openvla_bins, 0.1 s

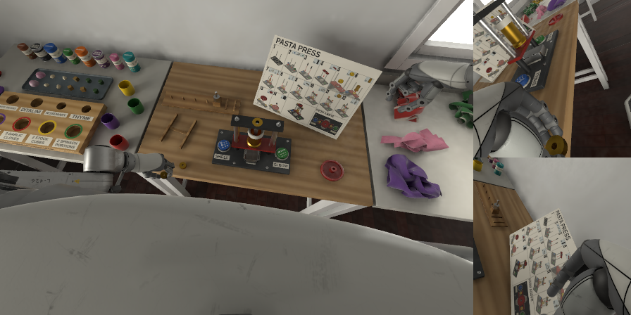R 435 -150 534, 0 40 92, -45 -82 36, 14, tips 15 30 134, 17 72 136, 7 47 80, -11 44 72. L -285 67 763, 0 41 91, -93 34 -15, 20, tips 16 -32 134, 26 -68 135, 7 -68 135, -11 -47 60. Base. Head 9 66. Camera 1581, 0 -41 -91

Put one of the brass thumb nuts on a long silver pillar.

128 128 128 128 128 128 34 128 128 128 128 128 128 128 128 128 128 128 128 135 124 124 128 127 126 13 128 128 128 128 128 128 128 128 128 128 128 128 128 128 128 128 128
